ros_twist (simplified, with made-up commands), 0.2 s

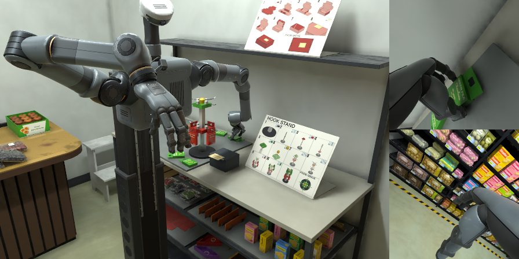R 525 -305 520, 0 0 -100, 100 0 0, 96, tips 17 -13 122, 29 106 123, 6 107 125, -18 107 121. L -161 752 30, -43 1 -90, 11 -99 -6, 36, tips 16 -9 123, 26 -79 125, 6 -44 75, -13 -40 67. Base. Camera 1100 -736 806, -70 63 -35, 67 74 -1

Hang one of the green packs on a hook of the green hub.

right_twist: {linear: {x: 0.000, y: 0.000, z: 0.000}, angular: {x: 0.00, y: 0.00, z: 0.00}}
right_gripper: {position: 0.096}
right_thumb: {thumb_x: 0.000, thumb_y: 0.000, thumb_z: 0.000}
right_index: {index_x: 0.000, index_y: 0.000, index_z: 0.000}
right_middle: {middle_x: 0.000, middle_y: 0.000, middle_z: 0.000}
right_ring: {ring_x: 0.000, ring_y: 0.000, ring_z: 0.000}
left_twist: {linear: {x: 0.000, y: 0.000, z: 0.000}, angular: {x: 0.00, y: 0.00, z: 0.00}}
left_gripper: {position: 0.034}
left_thumb: {thumb_x: 0.002, thumb_y: -0.004, thumb_z: 0.000}
left_index: {index_x: 0.004, index_y: 0.002, index_z: -0.002}
left_middle: {middle_x: 0.000, middle_y: 0.000, middle_z: 0.000}
left_ring: {ring_x: 0.000, ring_y: 0.000, ring_z: 0.000}
cmd_vel: {linear: {x: 0.000, y: 0.000}, angular: {z: 0.00}}
